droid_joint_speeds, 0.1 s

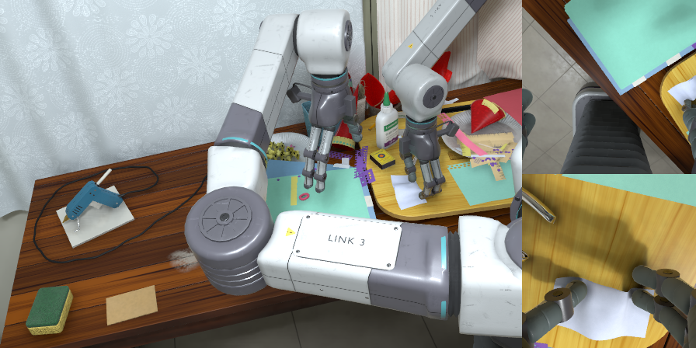R joints -48 135 34 118 -85 51 93, 432 -213 46, 0 0 -100, -84 54 0, 39, tips 0 -28 144, 12 28 146, -12 28 146. L joints 101 24 -77 96 -90 103 -18, 490 11 257, 0 0 -100, 0 -100 0, 126, tips 0 75 145, 12 -74 147, -12 -74 147. Torso joints 177. Camera 24 723 917, 53 -58 -62, -80 -58 -14

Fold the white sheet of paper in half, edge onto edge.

[0.01, 0.00, 0.01, 0.00, 0.01, 0.01, 0.00, 0.75, 0.000, 0.000, 0.000, 0.000, 0.000, 0.000, 0.000, 0.000, 0.000, 0.00, 0.00, 0.00, 0.00, 0.00, 0.00, 0.00, 0.00, 0.000, 0.000, 0.000, 0.000, 0.000, 0.000, 0.000, 0.000, 0.000, 0.001]
